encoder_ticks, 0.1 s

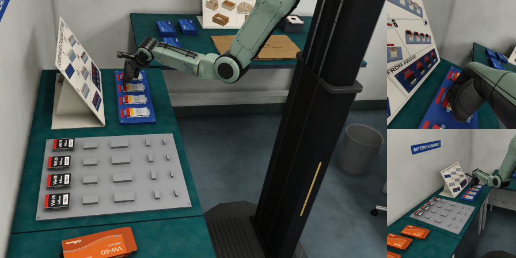R joints 43 14 74 -22 -55 61, 508 -449 34, 26 -1 -97, -1 -100 0, 0, tips 28 53 97, 23 58 149, 8 53 90, -13 49 80. Torso joints 771. Base. Camera 628 1054 911, -23 -77 -59, -97 21 9
2535,2213,2892,1794,1425,2737,0,28,53,97,23,58,149,8,53,90,-13,49,80,771,0,0,2048

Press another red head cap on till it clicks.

2532,2214,2872,1791,1440,2746,0,28,53,96,23,58,149,8,53,89,-13,49,80,771,0,0,2048
